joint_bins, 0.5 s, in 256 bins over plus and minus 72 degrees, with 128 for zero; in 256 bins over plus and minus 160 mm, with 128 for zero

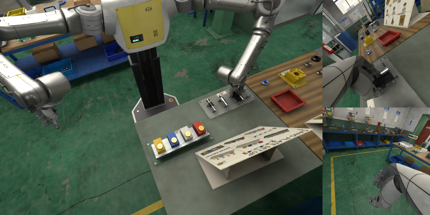R joints 92 93 -97 113 -101 105 -1, 454 -511 329, 31 -22 -92, -72 -70 -7, 33, tips 15 26 134, 26 75 135, 7 75 135, -11 43 71. L joints 66 71 -105 107 -125 80 -20, 444 451 44, 5 0 -100, 7 -100 0, 25, tips 15 -30 134, 26 -71 135, 7 -71 136, -11 -43 72. Torso joints 838. Base. Camera 904 -131 880, -54 11 -84, 33 94 -9

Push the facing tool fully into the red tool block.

128 128 128 128 128 128 128 81 128 128 128 128 128 128 128 128 128 128 128 128 128 128 128 128 128 128 128 21 128 122 126 127 130 127 128 130 127 128 128 125 128 128 128 128
